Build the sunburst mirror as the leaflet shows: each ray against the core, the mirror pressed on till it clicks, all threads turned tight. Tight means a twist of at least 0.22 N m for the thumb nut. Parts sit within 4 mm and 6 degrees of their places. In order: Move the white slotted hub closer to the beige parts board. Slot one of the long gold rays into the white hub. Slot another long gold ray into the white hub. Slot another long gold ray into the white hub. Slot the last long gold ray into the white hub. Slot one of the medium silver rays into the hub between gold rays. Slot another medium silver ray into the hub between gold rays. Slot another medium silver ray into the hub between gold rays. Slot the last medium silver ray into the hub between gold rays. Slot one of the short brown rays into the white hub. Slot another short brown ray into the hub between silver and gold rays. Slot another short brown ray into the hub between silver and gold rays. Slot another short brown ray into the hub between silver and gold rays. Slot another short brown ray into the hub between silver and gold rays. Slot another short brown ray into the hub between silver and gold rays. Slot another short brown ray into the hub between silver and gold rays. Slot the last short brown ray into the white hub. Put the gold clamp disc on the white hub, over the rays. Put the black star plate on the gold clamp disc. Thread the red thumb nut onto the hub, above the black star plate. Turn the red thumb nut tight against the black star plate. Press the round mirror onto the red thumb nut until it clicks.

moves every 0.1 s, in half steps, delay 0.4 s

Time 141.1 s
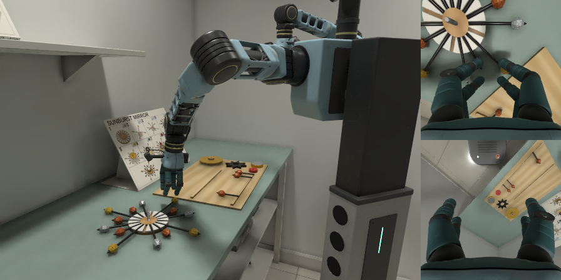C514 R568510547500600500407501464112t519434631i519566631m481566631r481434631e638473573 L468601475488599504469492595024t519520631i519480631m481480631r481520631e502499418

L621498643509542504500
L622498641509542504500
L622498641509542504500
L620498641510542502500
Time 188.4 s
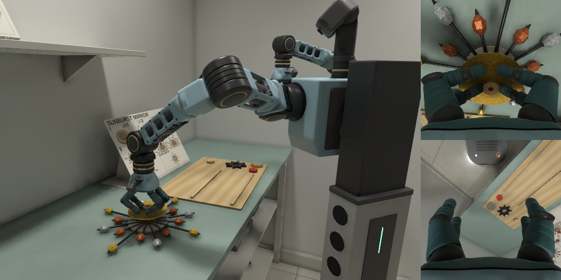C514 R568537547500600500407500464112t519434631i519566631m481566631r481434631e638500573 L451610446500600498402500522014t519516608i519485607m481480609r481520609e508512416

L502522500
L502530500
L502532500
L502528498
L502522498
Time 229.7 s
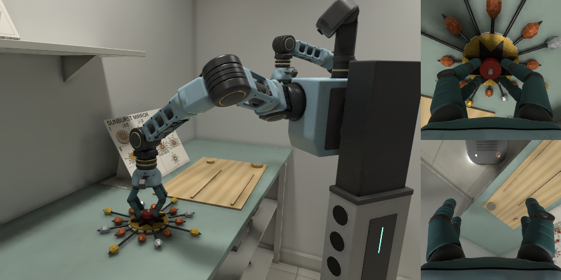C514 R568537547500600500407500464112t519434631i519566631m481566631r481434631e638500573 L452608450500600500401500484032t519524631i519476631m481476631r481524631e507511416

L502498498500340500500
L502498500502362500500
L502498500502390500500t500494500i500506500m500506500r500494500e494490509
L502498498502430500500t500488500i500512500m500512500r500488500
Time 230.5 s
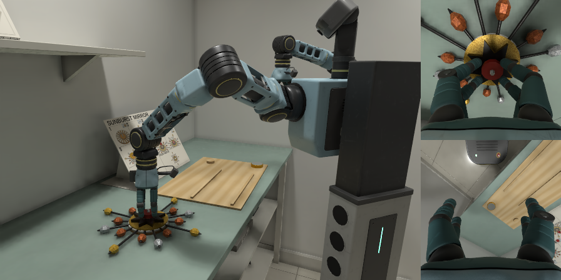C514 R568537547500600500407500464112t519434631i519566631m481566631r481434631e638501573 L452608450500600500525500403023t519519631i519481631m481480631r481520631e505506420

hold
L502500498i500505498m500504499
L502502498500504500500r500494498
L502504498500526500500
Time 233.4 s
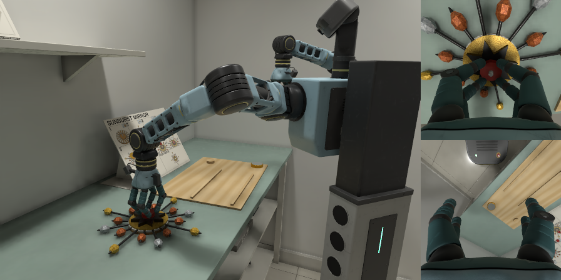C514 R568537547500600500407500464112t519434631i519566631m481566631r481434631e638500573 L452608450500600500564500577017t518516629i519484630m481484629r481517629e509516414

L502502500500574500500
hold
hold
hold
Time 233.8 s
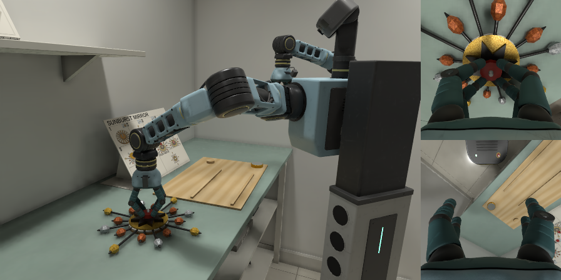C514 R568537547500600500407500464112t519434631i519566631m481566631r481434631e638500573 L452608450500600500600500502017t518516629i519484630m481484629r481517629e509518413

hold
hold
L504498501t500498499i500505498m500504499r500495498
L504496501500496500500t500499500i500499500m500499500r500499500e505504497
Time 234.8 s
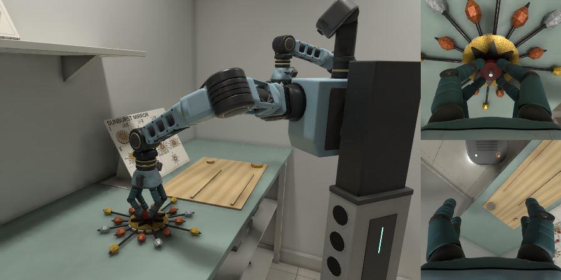C514 R568537547500600500407501464112t519434631i519566631m481566631r481434631e638501573 L452608450500600500596500473019t518517630i519482630m481483629r481517630e510518413

L502498498502338500500m500497501
L502498498502336500500e497494504
L502498500500336500500i500498501m500498501e498498502
L502498500500336500500t500501501r500501501
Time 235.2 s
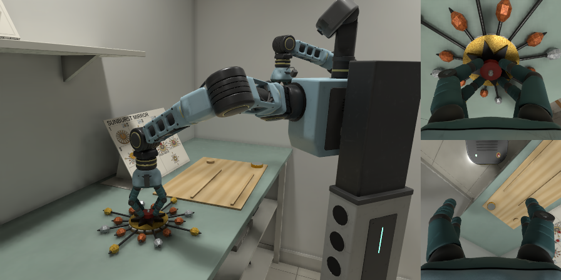C514 R568537547500600500407500464112t519434631i519566631m481566631r481434631e638500573 L452608450500600499595500530025t518521630i519480630m481480630r481520630e509517413

L502500500500336500500m500498500
L502500498500336500500i500499500m500499500e495490505
L504498499500336500500
L504498499500336500500
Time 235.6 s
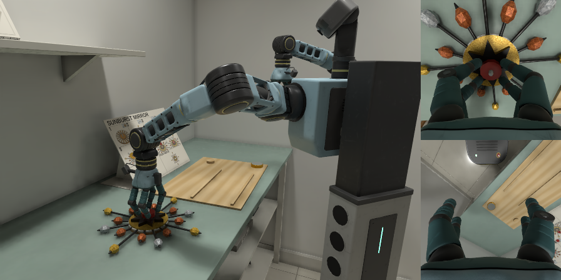C514 R568537547500600500407500464112t519434631i519566631m481566631r481434631e638501573 L452608450500600500537500593030t518523630i519477631m481478631r481523630e509516414

L502498500500338500500e495488507
L502498500500338500500
L502498500500336500500e495490507
L502498498500336500500
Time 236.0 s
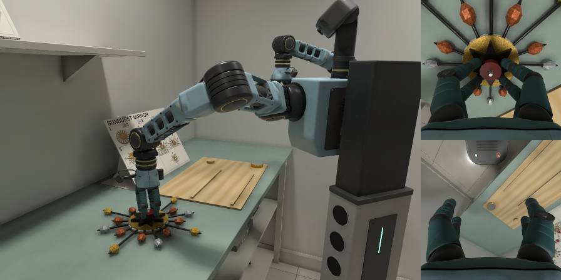C514 R568537547500600500407500464112t519434631i519566631m481566631r481434631e638500573 L452608450500600500451500587032t518524631i519476631m481476631r481524631e508514415

L502498498500336500500e495490507
L502498498500336500500
L502498498500336500500
L502500498500336500500e494486509
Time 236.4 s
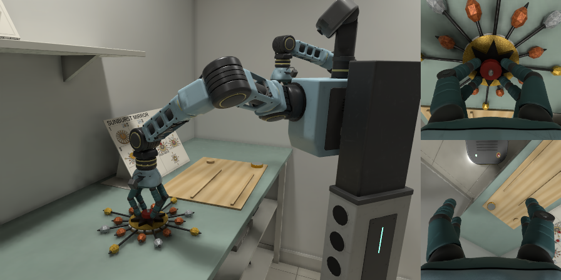C514 R568537547500600500407500464112t519434631i519566631m481566631r481434631e638500573 L453608450500600500402500517032t518524631i519476631m481476631r481524631e508512416

L502500498502336500500
L502498500502340500500
L502498500500362500500e494486511
L502498500500390500500t500493500i500506500m500506500r500493500
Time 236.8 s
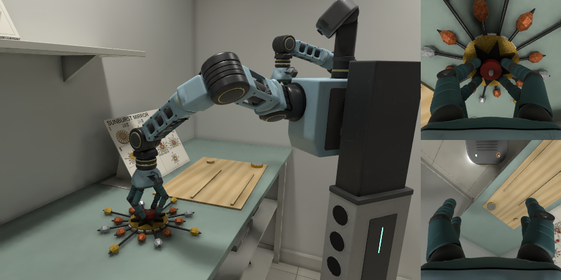C514 R568537547500600500407500464112t519434631i519566631m481566631r481434631e638501573 L453608450500600500425500434032t518524631i519476631m481476631r481524631e507510417

L502498500500430500500t500496499i500503499m500502499r500497499
L502498498t500495498i500509497m500508498r500491497
Lt500499500i500505500m500504500r500499500
Lt500501501i500500501r500501501
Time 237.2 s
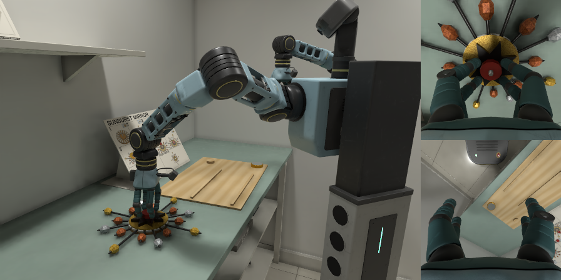C514 R568537547500600500407500464112t519434631i519566631m481566631r481434631e638501573 L453608450500600500509500400032t518524631i519476631m481476631r481523631e505507420

Lt500498500i500502500m500501500r500497500
Lt500493497i500508496m500507497r500489496
L502500498t500491496i500512495m500511495r500485494
Lt500494498i500509497m500509497r500489496
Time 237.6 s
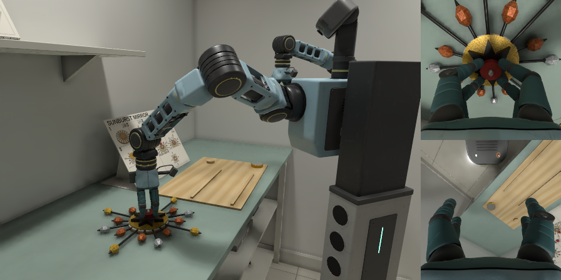C514 R568537547500600500407500464112t519434631i519566631m481566631r481434631e638501573 L452608450500600500531500405022t518520630i519481630m481481630r481519630e505506420

L502502500r500491497
L502504500500504500500r500491497
L502506498500524500500i500509497
L502504498500552500500t500495498i500510496m500508497r500489496
L502504498500592500500t500494498i500512495m500510496r500487495e502518490
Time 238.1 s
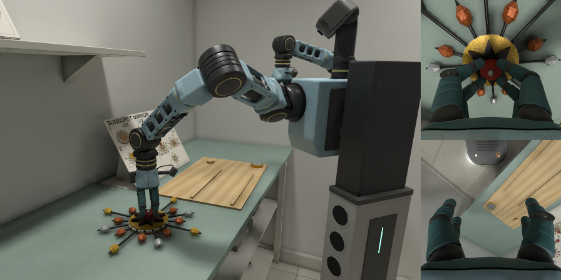C514 R568537547500600500407500464112t519434631i519566631m481566631r481434631e638501573 L452608450500600500531500405018t519516629i519483630m481484629r481517630e505506420

L502504498500626500500i500513495m500511496r500486495
L502504498500650500500
L502504498500660502500i500512496e504522489
L502504498500664502500
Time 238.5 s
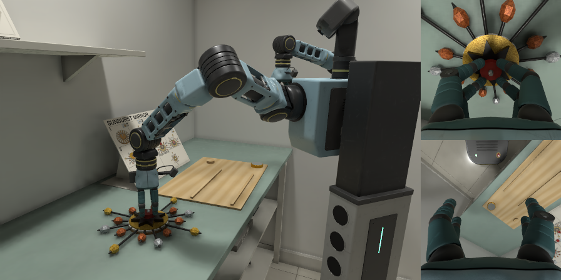C514 R569537547500600500407500464112t519434631i519566631m481566631r481434631e638501573 L452608450500600500517500401017t519516629i519483630m481484629r481517630e505507420

L502504498500666502500e507524487
L502504498498666500500
L502504498498666500500
L502504498498666500500e503516493
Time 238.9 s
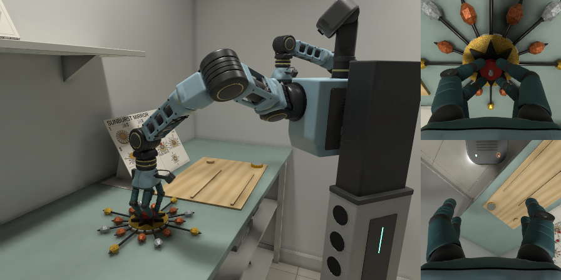C514 R569537547500600500407500464112t519434631i519566631m481566631r481434631e638500573 L452608450500600500452500412016t519516629i519483630m481485629r481517630e506509418

L502504498500666500500
L502504498500666500500
L502504498500664500500e503518493
L502504498500664500500
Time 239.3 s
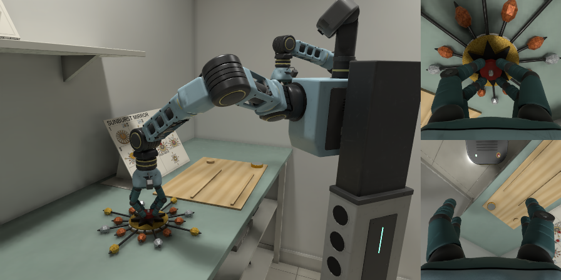C514 R569537547500600500407500464112t519434631i519566631m481566631r481434631e638500573 L453608450500600500402500482016t519516629i519483630m481485629r481517630e507511417

L502504498500664500500
L502504498500666500500e503514494
L502504498500666500500
L502504500500666500500e503516494
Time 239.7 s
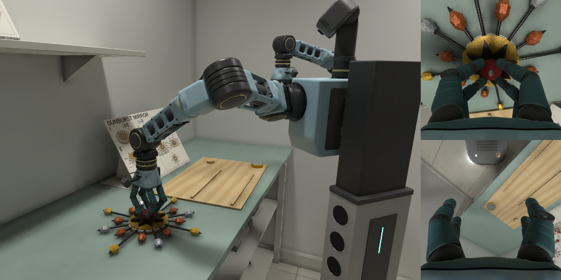C514 R569537547500600500407500464112t519434631i519566631m481566631r481434631e638500573 L453608450500600500424500565016t519516629i519483630m481485629r481517630e508513415

L502504500500666500500
L502504500500666500500e503514494
L502504500500666500500
L502504500500666500500
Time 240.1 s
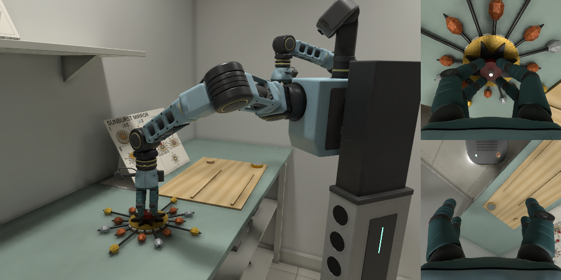C514 R569537547500600500407500464112t519434631i519566631m481566631r481434631e638500573 L453608450500600500503500600016t519516629i519483630m481485629r481517630e508515414

L502504498500662500500e503510496
L502504498500640500500
L502504498500612500500
L502504500500572500500
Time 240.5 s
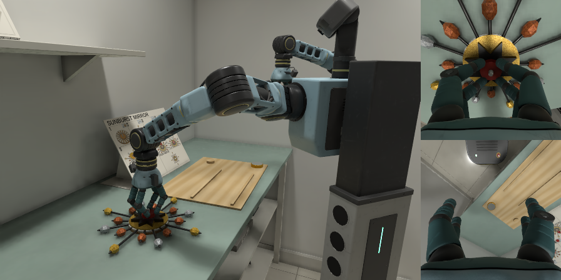C514 R569537547500600500407500464112t519434631i519566631m481566631r481434631e638500573 L453608450500600500579500561016t519515629i519483630m481485629r481517630e509517414

hold
hold
L502504500500506500500
hold
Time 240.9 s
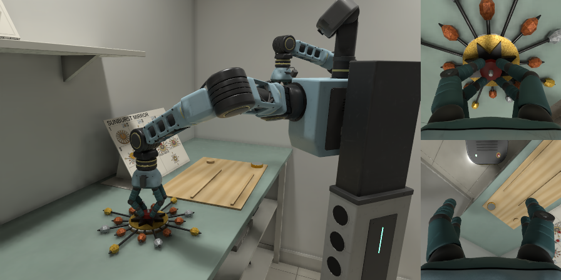C514 R569537547500600500407500464112t519434631i519566631m481566631r481434631e638501573 L452608450500600500599500487016t519515629i519483630m481485629r481517630e510518413

hold
L502502498m500509497r500487495
L502498498500496500500t499498499i500508497m500505498r500491497
L502498498500476500500t499504501i500499500m500497501r500500499
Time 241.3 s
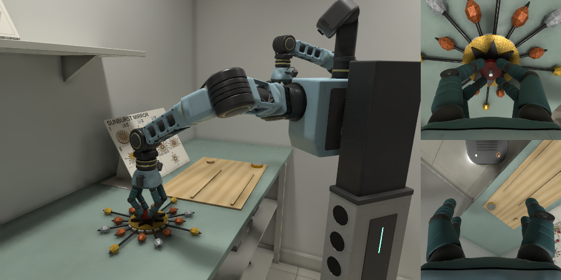C514 R569537547500600500407500464112t519434631i519566631m481566631r481434631e638500573 L452608450500600500596500471016t519515629i519483630m481485629r481517630e509518413

L502498500500450500500t499508502i500494501m500491502r500506501e500500500
L502500500500412500500t500508502i500493501m500491502r500507501
L502500498500378500500t500507501i500493501m500491502r500507501e498500502
L502498498500356500500t500502501i500496501m500496501r500504501
L502498498500346500500i500499500m500499500r500501500e498496502
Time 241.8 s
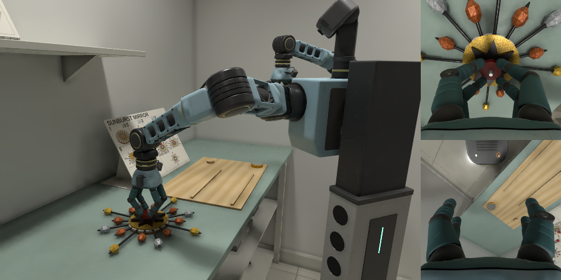C514 R568537547500600500407500464112t519434631i519566631m481566631r481434631e638501573 L452608450500600500597500476020t519518630i519482630m481484629r481518630e510518413

L502498498500342500500t500499500
L502498498502342500500e497492504
L502498498502342500500e497492504
L502498500500342502500
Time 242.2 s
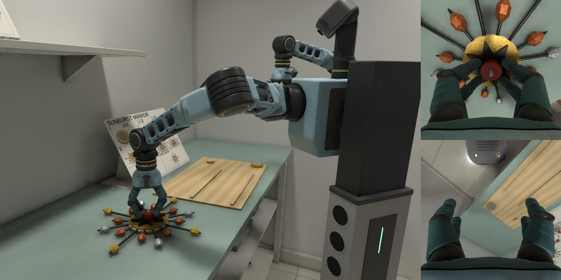C514 R568537547500600500407500464112t519434631i519566631m481566631r481434631e638501573 L452608450500600500596500529033t518525631i519476631m481475631r481524631e509517414

L502498500500342500500e497492504
L504500501500342500500
L504498501500342500500e497494504
L502498498500342500500
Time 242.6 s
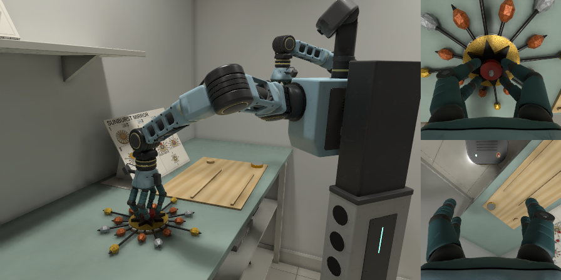C514 R568537547500600500407500464112t519434631i519566631m481566631r481434631e638501573 L452608450500600500541500591032t518524631i519476631m481476631r481524631e509516414

L502498498500342500500
L502500498500340500500e495488507
L502500498500340500500
L502498500500340500500e495492505
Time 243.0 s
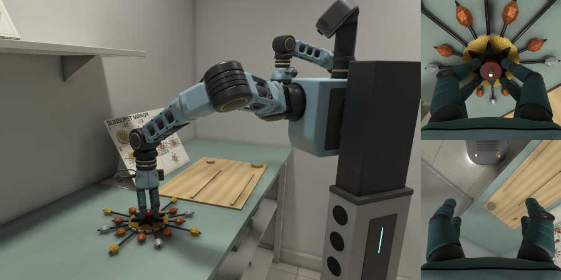C514 R568537547500600500407500464112t519434631i519566631m481566631r481434631e638501573 L453608450500600500458500591032t518524631i519476631m481476631r481524631e508514415

L502498500500342500500
L502498500500342500500
L502498498500342500500e494486509
L502498498500342500500
